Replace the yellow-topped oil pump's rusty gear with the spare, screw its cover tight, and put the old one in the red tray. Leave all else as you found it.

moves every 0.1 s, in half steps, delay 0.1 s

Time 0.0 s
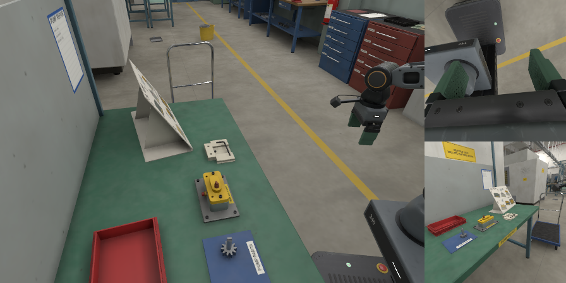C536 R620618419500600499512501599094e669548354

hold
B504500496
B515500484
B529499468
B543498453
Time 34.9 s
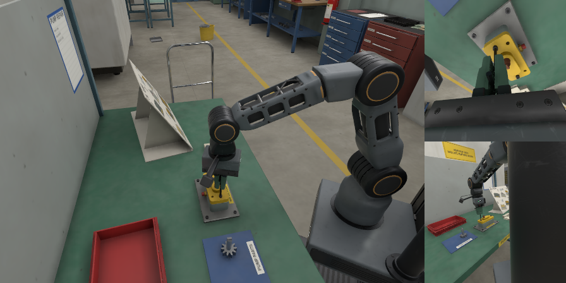C536 R505630376500600500400500510005e586554382

R503504501502378499500
R503504501502378499500
R501504502502380499500
R501504502501380497500
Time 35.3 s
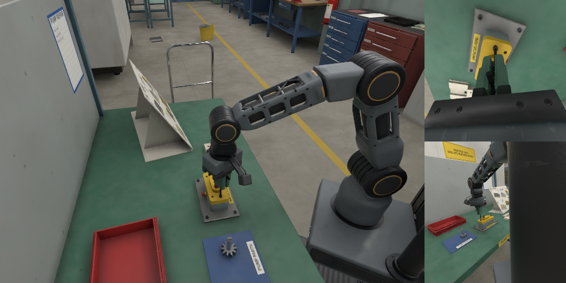C536 R505630376499600501430500429005e586553382

R502504503501386497500
R501498502500428500500
R501492502500480500500
R500490500500544500500
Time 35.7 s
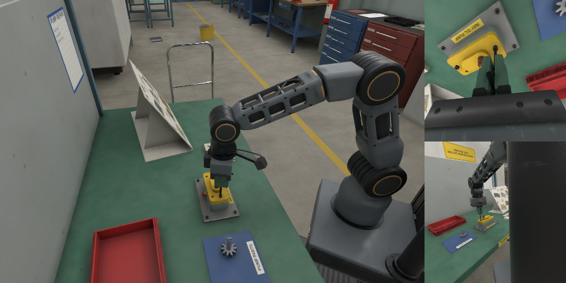C536 R505630376500600500487500401005e586553382

R500494500500592500500
R499498498500614500500
R499500498498618501500
R499500498498618501500
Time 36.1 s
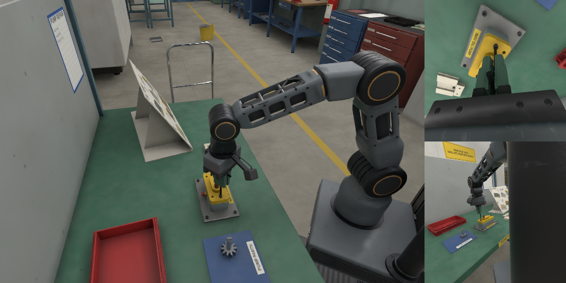C536 R505628376500600501428500431005e586553382

R500500500498618501500
R497500499499620498500
R497500499499618498500
R498500501500620500500
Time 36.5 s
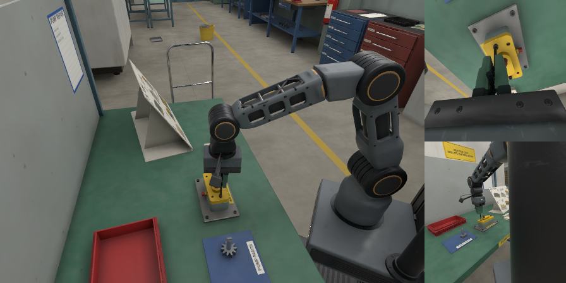C536 R505628376500600500401500512005e586553382

R500500500498618501500
R498500501498618501500
R499500503500618500500
R499500503500618500500
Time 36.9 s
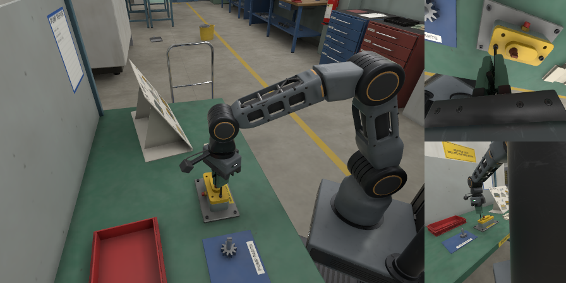C536 R505629376500600500447500585005e586554382

R498498501498618501500
R499498503498620501500
R501500502500618500500
R501500502500618500500
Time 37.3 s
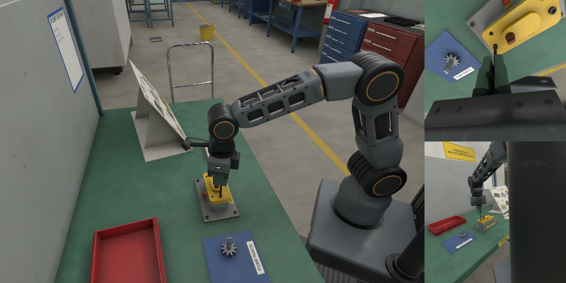C536 R505628377500600500532500595005e586554382

R501500502498618501500
R501500502498618501500
R503500501498618501500
R502500499498618501500
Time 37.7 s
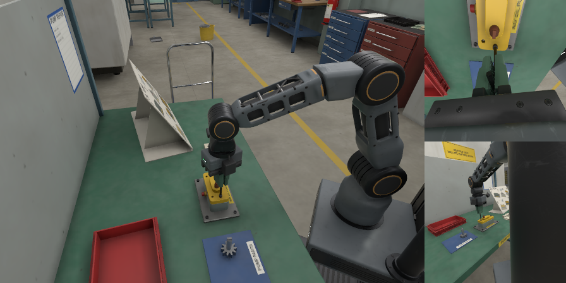C536 R505628377500600500593500536005e586554382

R503498501500618500500
R503498501499618498500
R502502499498610501500
R500510500498570501500
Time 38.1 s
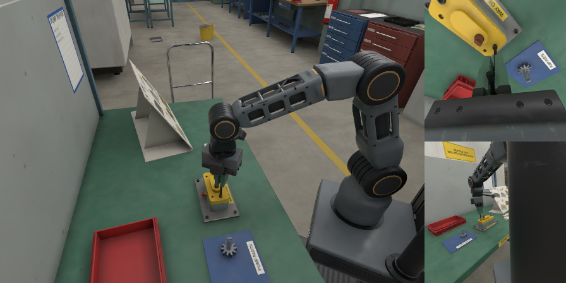C536 R505628377500600500587500450005e586553382

R500516500500524500500
hold
R500508500
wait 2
R500506500502450499500
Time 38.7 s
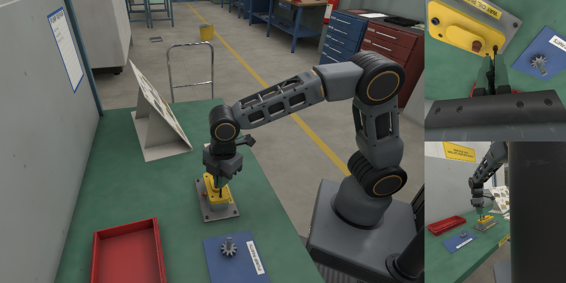C536 R505630377500600500575500434005e586553382

R498504501502402499500
R498504501502382499500
R498504501500378500500
R498504501500380500500
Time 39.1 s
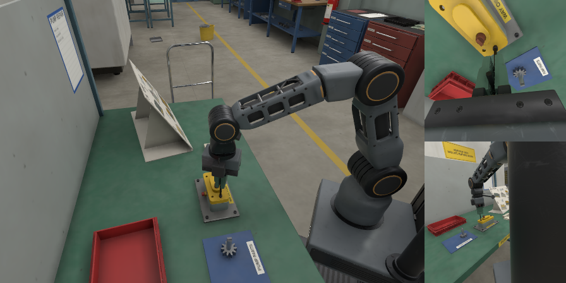C536 R505630377500600500599500485005e586554382

R497504499502380499500
R499504498502380499500
R499504498502380499500
R499504498502378499500
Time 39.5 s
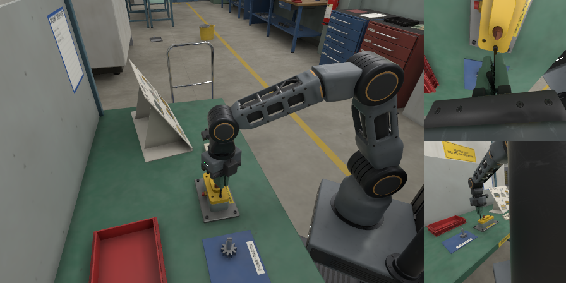C536 R505630377500600500575500566005e585554382

R499504498502378499500
R501504497502378499500
R502504499500378500500
R502504499500378500500
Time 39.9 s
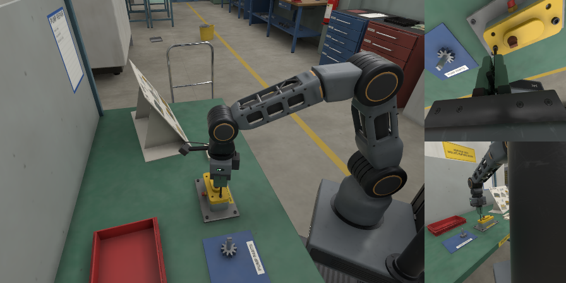C536 R505630376500600500496500600005e585554382

R502504499502380499500
R502504499502380499500
R502504499502378499500
R503504501502378499500
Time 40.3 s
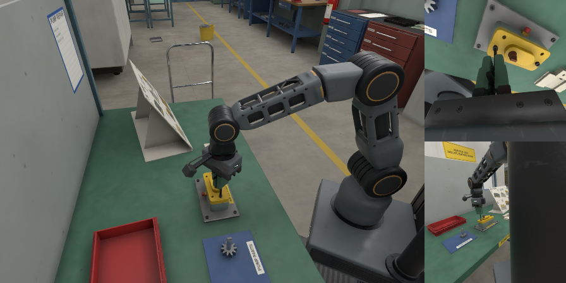C536 R505630376499600500420499561005e586554382

R503504501502380499500
R503504501502378499500
R503504501502380499500
R503504501502382499500
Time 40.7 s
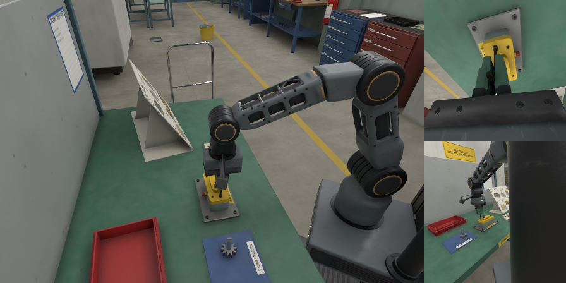C536 R505630376499600500403499476005e586553382

R501504502502378499500
R501504502502378499500
R502504503501388497500
R501504502499426498500
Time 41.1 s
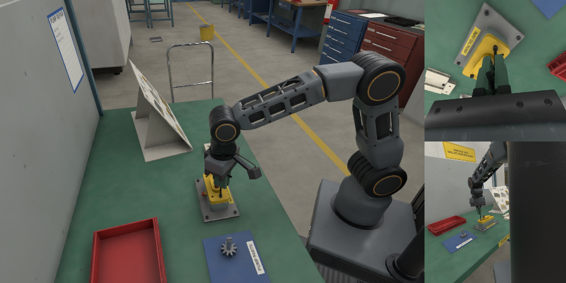C536 R505630376500600500456500410005e586553382

R501504502500472500500
hold
hold
R500478500499520498500
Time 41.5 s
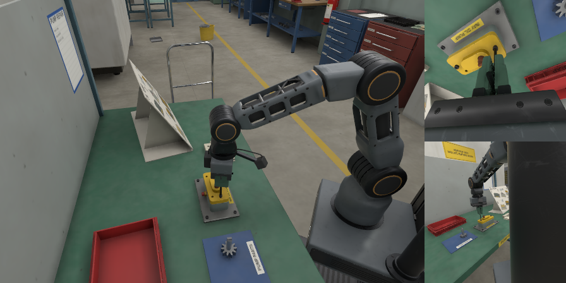C536 R506630376499600500487500401005e586553382

R500452500499546498500
R500446504500572500500
R498462508500592500500
R494482513500604500500
